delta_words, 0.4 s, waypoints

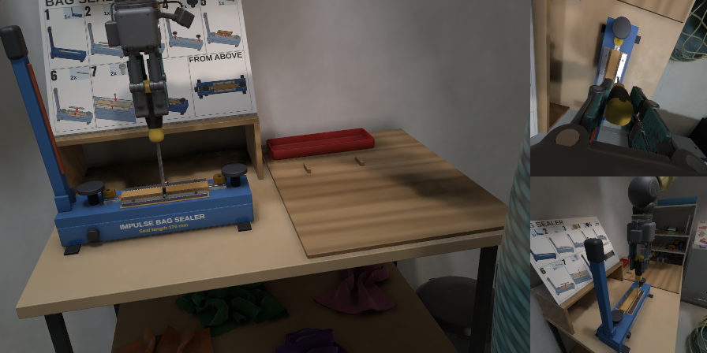R -199 195 789, -1 100 0, 14 0 -99, 31. Base. Camera 435, -3 40 92, 100 7 0

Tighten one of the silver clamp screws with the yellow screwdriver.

R right 1 down 4 near 1 cw 20 tipright 1 close 31 B500500500
